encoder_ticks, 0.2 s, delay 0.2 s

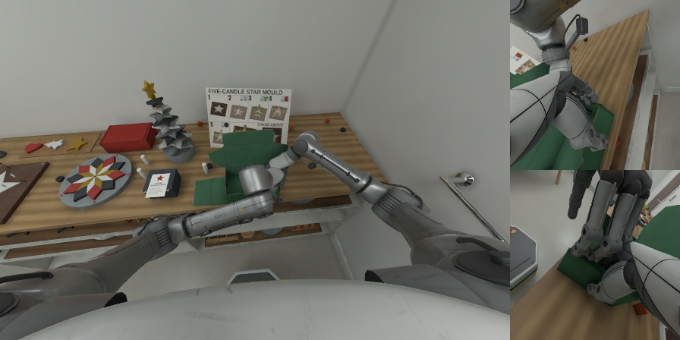R joints 31 36 -39 101 77 -76 -50, 550 -137 35, -1 0 -100, -11 99 0, 6, tips 18 45 133, 25 68 134, 7 67 134, -11 66 130. L joints 30 12 -65 116 9 -83 39, 462 -112 92, 3 -1 -100, -74 67 -3, 69, tips 12 -8 134, 25 -93 136, 7 -93 134, -10 -96 131. Torso joints 843. Base. Head -4 53. Camera 127 -6 693, 59 -4 -80, -8 -100 0
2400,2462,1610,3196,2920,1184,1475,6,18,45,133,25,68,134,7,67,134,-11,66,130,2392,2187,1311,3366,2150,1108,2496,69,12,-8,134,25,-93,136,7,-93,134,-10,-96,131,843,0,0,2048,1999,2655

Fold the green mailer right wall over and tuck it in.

2398,2454,1605,3188,2911,1193,1468,0,13,52,131,25,65,133,7,66,134,-11,67,131,2383,2193,1312,3342,2160,1128,2493,70,11,-7,134,25,-93,135,7,-95,136,-12,-95,131,842,0,0,2048,2000,2655
